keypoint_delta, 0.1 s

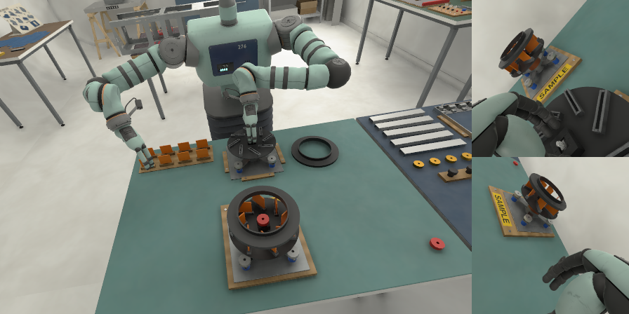R -318 472 531, 0 100 0, 60 0 -80, 42, tips 13 12 104, 20 66 105, 6 67 105. L -2 536 688, 1 100 1, -12 -1 99, 33, tips 12 -16 105, 20 -61 105, 6 -60 105. Base. Camera 644, -7 67 74, 99 10 0

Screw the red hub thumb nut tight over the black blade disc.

R500500500502500496497500504t500500500i500500500m500500500 L522471495501499515499499485t500506500i500493500m500491500 B500500500
